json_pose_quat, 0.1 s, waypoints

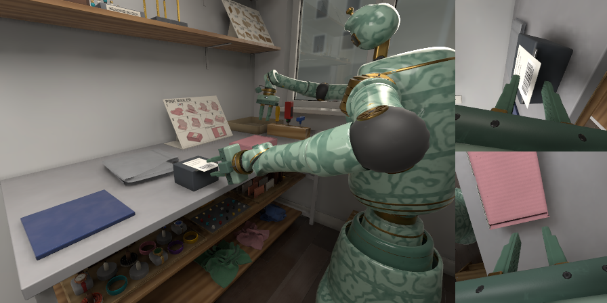R 620 -97 160, 6 24 -97, 100 0 6, 34. L 480 443 79, 94 -3 -34, -34 0 -94, 35. Base. Camera 9 909 338, 63 -72 -30, -76 -65 -2
{"right": {"position": [0.620, -0.097, 0.160], "rotation": [0.064, -0.699, -0.705, -0.105], "gripper": 0.034}, "left": {"position": [0.480, 0.443, 0.079], "rotation": [0.398, -0.575, 0.582, -0.415], "gripper": 0.035}, "base": [0.000, 0.000, 0.000]}

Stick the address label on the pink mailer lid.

{"right": {"position": [0.620, -0.097, 0.159], "rotation": [0.064, -0.702, -0.701, -0.106]}, "left": {"position": [0.483, 0.443, 0.077], "rotation": [0.396, -0.576, 0.582, -0.416]}}
